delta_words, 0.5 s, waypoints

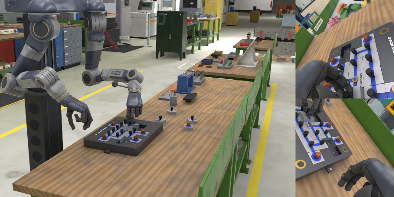R -271 507 1361, 0 100 0, 99 -1 15, 29, tips 15 25 124, 24 69 126, 6 69 125, -10 40 66, -21 39 59. L -73 572 1616, -3 99 -13, -3 13 99, 5, tips 15 -37 124, 24 -57 125, 6 -56 125, -10 -43 56, -22 -41 51. Base. Camera 640, 1 27 96, 100 -2 0

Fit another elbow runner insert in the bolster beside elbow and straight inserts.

R right 0 open 1t500500500i500500500m500500500r500500500l500500500 L left 2 down 12 near 3 tipaway 4 tipright 2 close 5t502490497i498507497m500503499r500500500l500500500 B500500500
